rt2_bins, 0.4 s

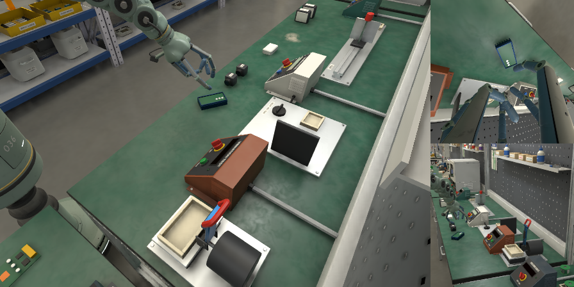R 788 112 154, 56 9 -82, 75 36 55, 45, tips 0 36 134, 48 -16 191, 14 20 191, -14 20 191, -48 -16 191. Camera 708 -641 655, 10 66 -74, 99 -16 -1

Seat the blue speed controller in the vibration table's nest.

0 152 162 80 150 133 95 192 128 128 125 128 128 128 128 128 128 128 128 128 128 128 128
